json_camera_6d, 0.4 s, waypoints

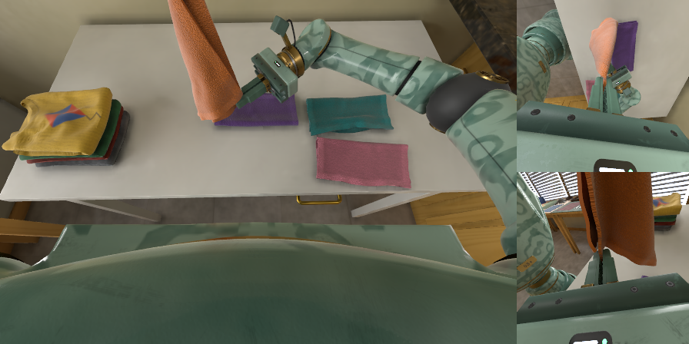R -42 -160 430, -82 57 2, -54 -78 31, 3. L -95 -246 215, 14 36 92, 31 -90 30, 3. Base. Head 0 69. Camera 1292, 0 -36 -93
{"right": {"position": [-0.042, -0.160, 0.430], "rotation": [-0.196, -0.242, -0.950, -0.540, -0.782, 0.311], "gripper": 0.003}, "left": {"position": [-0.095, -0.246, 0.215], "rotation": [-0.940, -0.247, 0.235, 0.312, -0.901, 0.301], "gripper": 0.003}, "base": [0.000, 0.000, 0.000], "head": [0.002, 1.200]}

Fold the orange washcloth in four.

{"right": {"position": [-0.022, -0.156, 0.419], "rotation": [-0.316, -0.212, -0.925, -0.503, -0.789, 0.353], "gripper": 0.000}, "left": {"position": [-0.097, -0.238, 0.221], "rotation": [-0.925, -0.178, 0.336, 0.283, -0.913, 0.293], "gripper": 0.000}, "base": [0.000, 0.000, 0.000], "head": [-0.002, 1.195]}
